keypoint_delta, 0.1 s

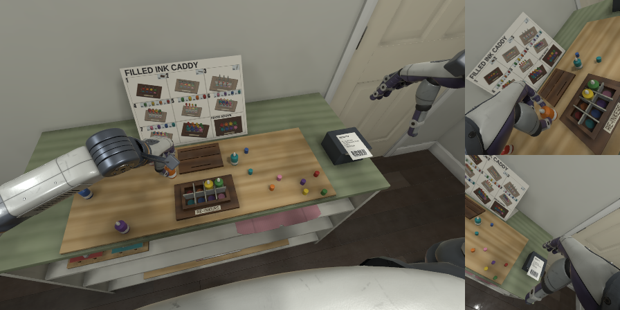R 349 303 348, 0 100 0, -22 0 98, 96, tips 15 -12 123, 21 106 124, 4 106 125, -13 107 122, -28 104 102. L -183 501 337, 0 100 0, -21 0 -98, 13, tips 15 -26 124, 16 -63 125, 7 -44 64, -10 -41 57, -21 -40 52. Base. Camera 1449, 0 80 60, 100 0 0

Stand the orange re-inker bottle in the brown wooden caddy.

R500500500500501500500501500 L553505489503500512497500488t501488497i502512497m500499499r500500500l501500500 B500500500
